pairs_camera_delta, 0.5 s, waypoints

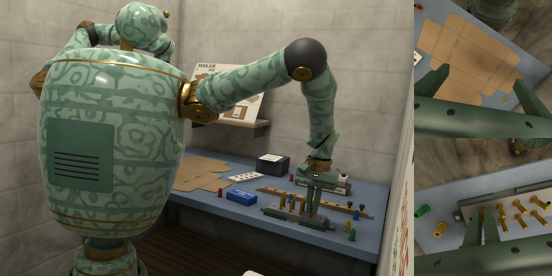R 304 204 948, -8 98 19, -85 -16 49, 7. L -175 -126 1220, -7 98 18, -97 -11 21, 110. Base. Camera 1203, 7 -98 -18

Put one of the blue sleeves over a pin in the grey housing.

R: position x=+1 y=-4 z=-1 rotation rx=-0.1 ry=+0.0 rz=-0.1 grip=+15 | L: position x=+0 y=+0 z=+0 | base forward=+0 left=+0 turn_left=+0.0
